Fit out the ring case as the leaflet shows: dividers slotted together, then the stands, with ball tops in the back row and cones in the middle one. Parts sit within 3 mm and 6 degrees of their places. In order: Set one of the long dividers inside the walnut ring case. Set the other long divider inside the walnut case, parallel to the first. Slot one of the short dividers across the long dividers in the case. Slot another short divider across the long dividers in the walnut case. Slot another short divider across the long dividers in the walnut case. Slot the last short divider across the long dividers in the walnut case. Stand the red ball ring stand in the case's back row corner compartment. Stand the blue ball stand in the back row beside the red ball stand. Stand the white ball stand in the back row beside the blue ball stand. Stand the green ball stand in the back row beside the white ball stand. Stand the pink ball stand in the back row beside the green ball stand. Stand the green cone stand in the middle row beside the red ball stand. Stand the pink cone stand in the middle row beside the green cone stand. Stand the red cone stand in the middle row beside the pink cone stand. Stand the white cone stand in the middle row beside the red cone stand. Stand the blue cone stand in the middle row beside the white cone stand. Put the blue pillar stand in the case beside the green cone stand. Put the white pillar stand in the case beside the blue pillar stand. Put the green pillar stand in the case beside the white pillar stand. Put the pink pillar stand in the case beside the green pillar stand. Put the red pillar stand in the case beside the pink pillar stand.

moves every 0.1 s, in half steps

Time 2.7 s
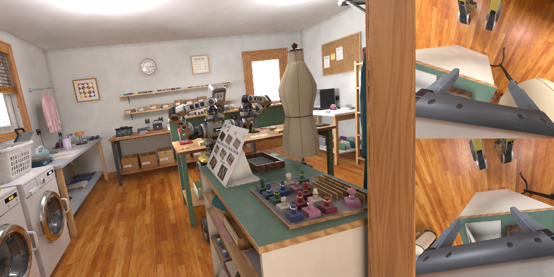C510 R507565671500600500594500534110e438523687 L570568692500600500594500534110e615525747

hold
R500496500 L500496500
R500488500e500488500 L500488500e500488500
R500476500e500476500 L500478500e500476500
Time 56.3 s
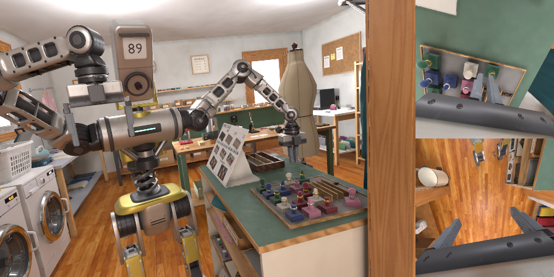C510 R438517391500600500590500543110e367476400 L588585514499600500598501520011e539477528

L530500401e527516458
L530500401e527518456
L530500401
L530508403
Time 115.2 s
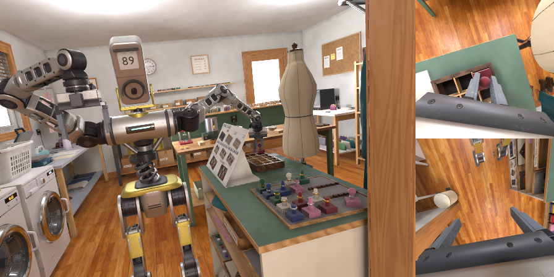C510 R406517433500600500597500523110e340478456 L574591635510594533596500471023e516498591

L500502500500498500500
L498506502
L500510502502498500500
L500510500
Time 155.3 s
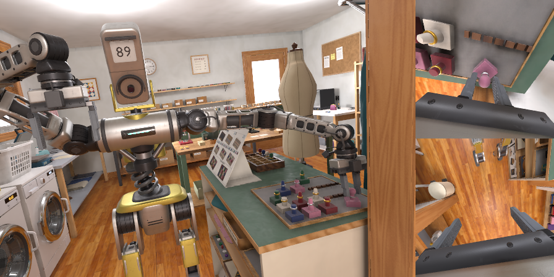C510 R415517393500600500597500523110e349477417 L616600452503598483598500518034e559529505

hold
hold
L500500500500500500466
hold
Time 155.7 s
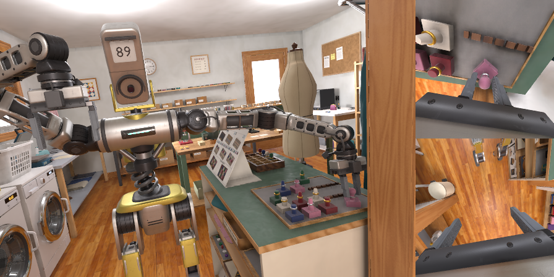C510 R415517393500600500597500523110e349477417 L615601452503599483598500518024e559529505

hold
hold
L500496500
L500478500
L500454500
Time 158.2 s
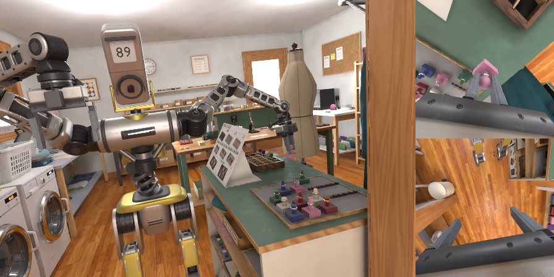C510 R415517393500600500597500523110e349478417 L594578547510598486581500559023e525491548

L476500601502486500500e475520528
L476500601502486500500
L476504601500488500500
L478512600500492500500
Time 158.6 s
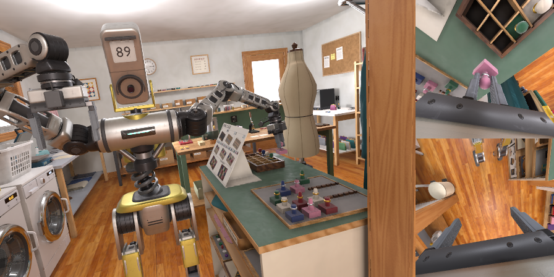C510 R415517393500600500597500523110e349477417 L589579570512598487574500567023e520497554

L480532588
L485552568502498500500
L492554539
L498544514
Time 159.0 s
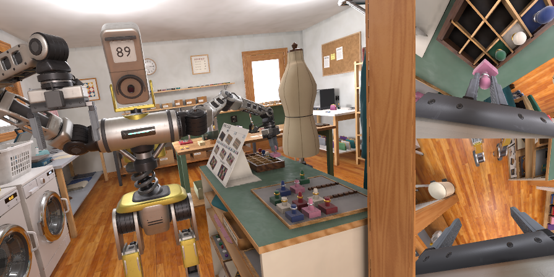C510 R415517394500600500597500523110e349477417 L586588585512598487573500569023e521509558

L500524502
L500508498
hold
hold
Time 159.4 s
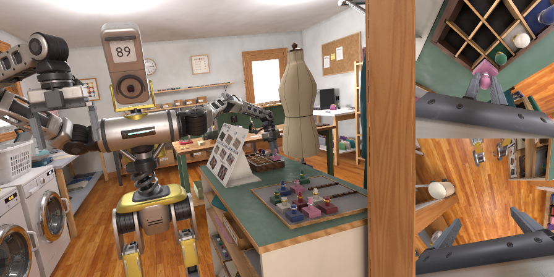C510 R415517393500600500597500523110e349477417 L586591586512599488573500569023e521510558

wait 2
L501500496
L501502494
L501506496
L500508500
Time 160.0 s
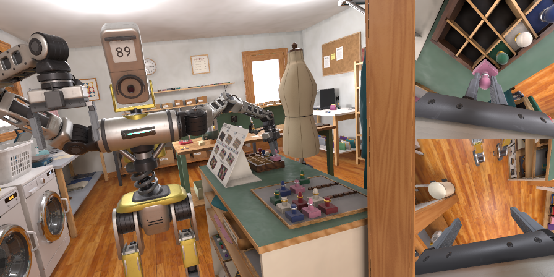C510 R415517393500600500597500523110e349477417 L586592585512599488573500569023e521510558

L500508500
L500510500
L500510500
L502512500
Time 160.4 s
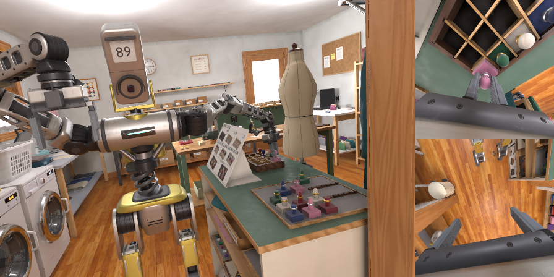C510 R415517393500600500597500523110e349477417 L585594585512599488573500569023e522512558

L502512500
L500510500
L500510498
L500510498
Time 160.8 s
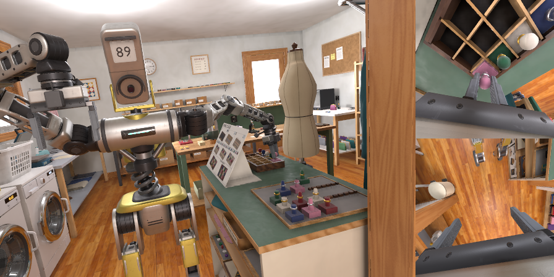C510 R415517393500600500597500523110e349477417 L586596585512599488573500569023e522513558

L500510500
L500512500
L500512500
L500510500
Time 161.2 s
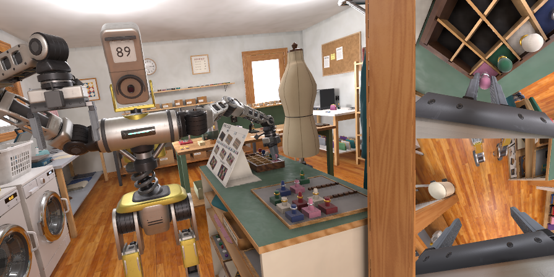C510 R415517393500600500597500523110e349477417 L586599585512599488573500569023e523515558

L500508500
hold
hold
hold
L500504498500500502510
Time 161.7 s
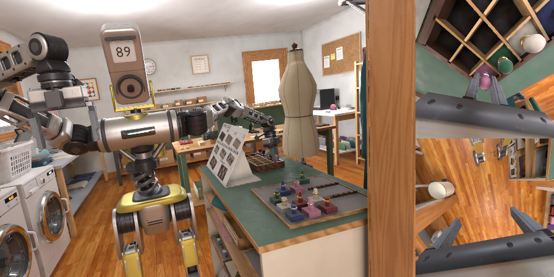C510 R415517393500600500597500523110e349477417 L586600585512598488573500569023e523516558

L500504498500500502507
L500502500
hold
L500488500
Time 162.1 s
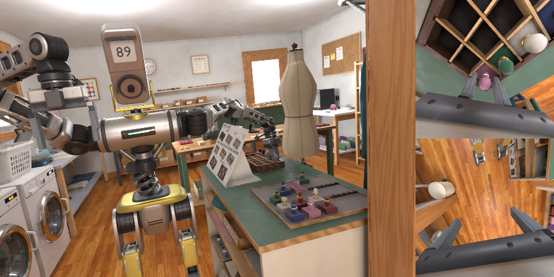C510 R415517393500600500597500523110e349477417 L586600585511599487573501569033e523516558

L500472500
L502452490502502500500
L502434472502506502500
L507438446505512505500e496434485
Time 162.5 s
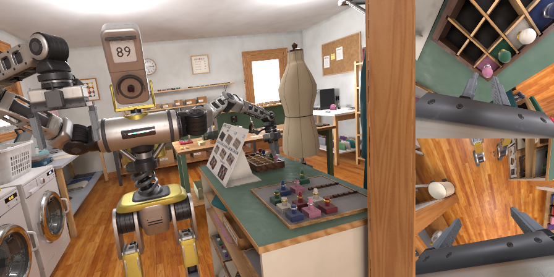C510 R415517394500600500597500523110e349477417 L586590582510599488574500567030e522507557

L511464421513518510500e511436471
L513486407516524513500
L513496403518528513500
L513500403520528513500
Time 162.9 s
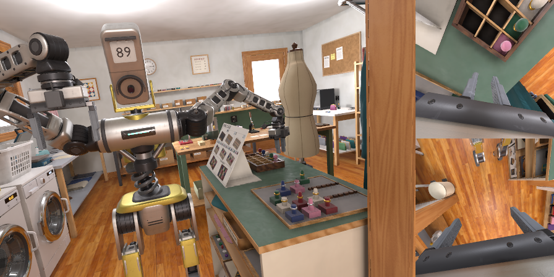C510 R415517393500600500597500523110e349478417 L588585563501600500585500553030e527494548

L513500403520528511500e544466442
L513500403520528511500e542474442
L513500405521528509500
L513502405521526507500
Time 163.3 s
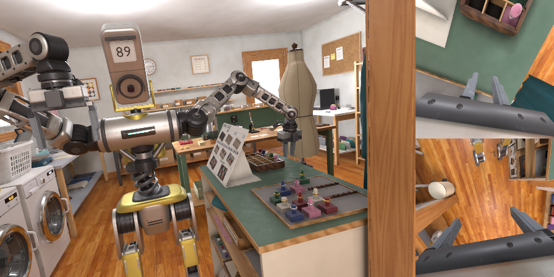C510 R415517393500600500597500523110e349477417 L591585541494598517594500534030e537487534

L515500403521526507500
L515502405519524505500e535504445
L516508409516520503500
L514516427510512502500
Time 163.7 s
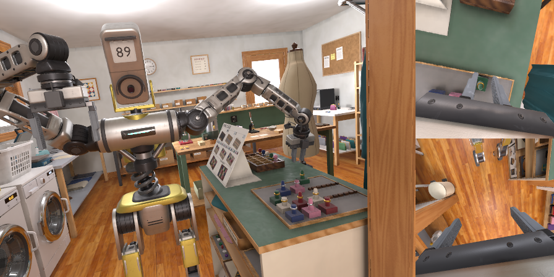C510 R415517393500600500597500523110e349478417 L594586520495594533599500516030e545487521

L506526461
L503524484
L501512496
hold
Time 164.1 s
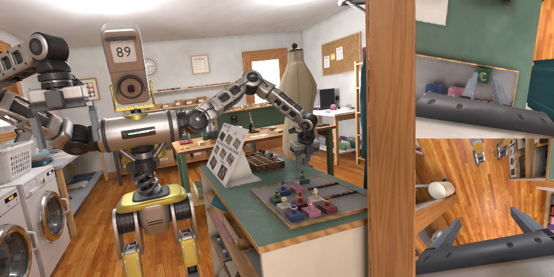C510 R415517393500600500597500523110e349477417 L595590515495594534599500514030e548491518

L500500500
hold
hold
hold
L500514500500502500500
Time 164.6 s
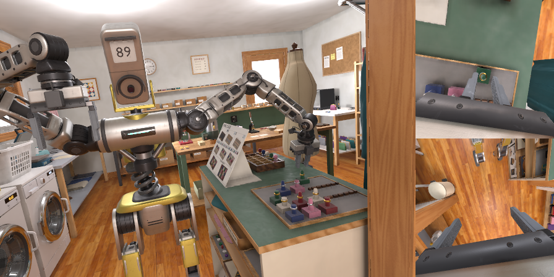C510 R415517393500600500597500523110e349477417 L595590515495594534599500514030e548491518

L500528502
L500540502500502500500
L500544500
L500536500
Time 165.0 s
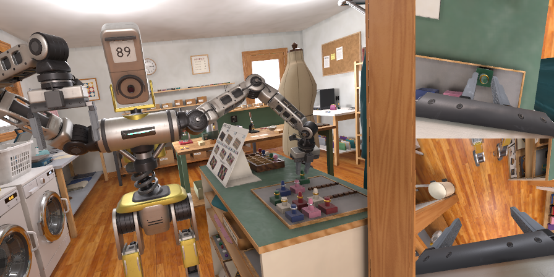C510 R415517393500600500597500523110e349478417 L595599515496594534599500513030e551495516

L500522500
L500510500
hold
hold
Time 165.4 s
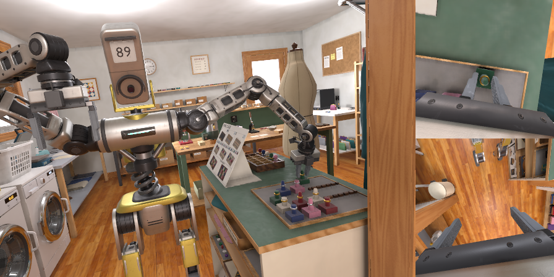C510 R415517393500600500597500523110e349477417 L595601515496594534599500513030e552497516

L500500500500500500470
hold
hold
hold
L500496500
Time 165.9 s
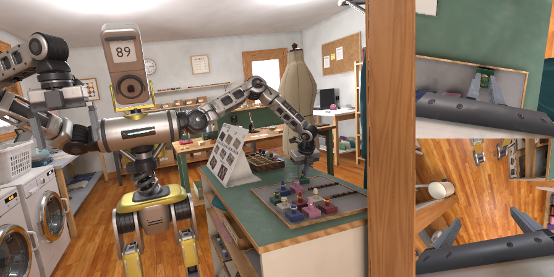C510 R415517393500600500597500523110e349477417 L595601515496594534599500513018e552497516

L500478500
L500456500
L497430506
L493414517e464450523
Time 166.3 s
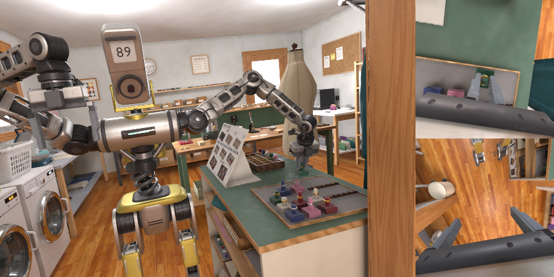C510 R415517393500600500597500523110e349477417 L595589516496594534599499513018e548491517

L487422544e458452532
L478444573e456458535
L471470593500498502500
L468488600500496502500
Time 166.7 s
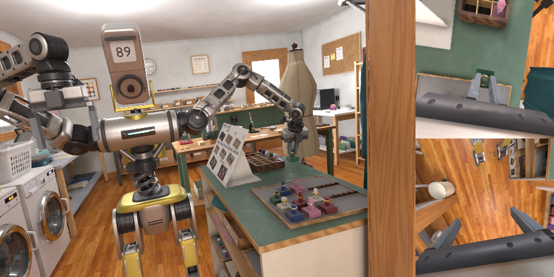C510 R415517393500600500597500523110e349477417 L590579533495594534599500514018e539482525

L469496602500496500500
L469500602500496500500
L469500602502496500500e469500540
L469498602502496500500e469506542
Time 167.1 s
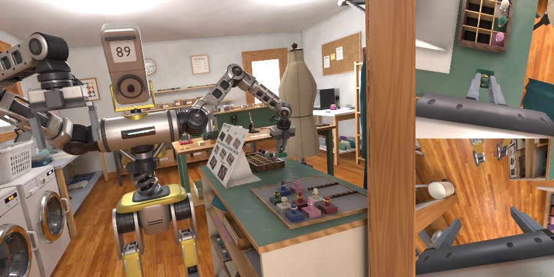C510 R415517393500600500597500523110e349477417 L583578556494594534599500517018e532480533

L467500602500496500500e469508540
L468500600500496498500e469512540
L470498600e472514536
L469500602502496500500e484514526
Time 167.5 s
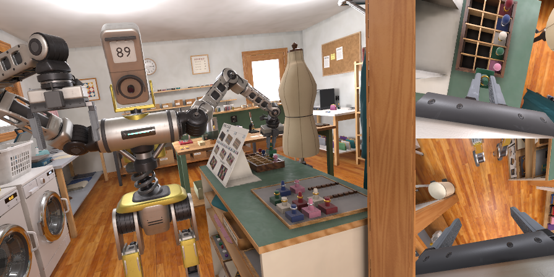C510 R415517393500600500597500523110e349478417 L576579579494594533598500520018e525483542

L469500602e486518526
L470498600500496500500e480528535
L468498598e476534539
L471500593502498500500e478538535
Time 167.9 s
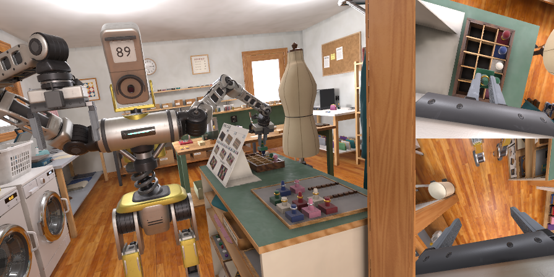C510 R415517393500600500597500523110e349477417 L569579601492594533598500522018e521489550

L478500573
L484500548
L492498523
hold
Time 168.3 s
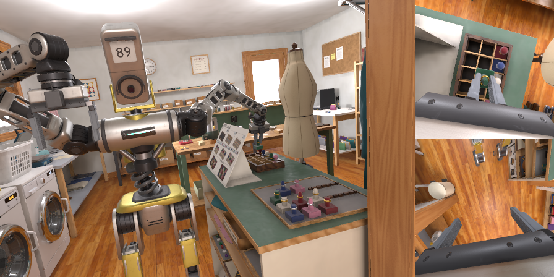C510 R415517393500600500597500523110e349478417 L567578610492594533597500522018e518495554

hold
hold
B495500500
L500500500 B483500500
B468500500
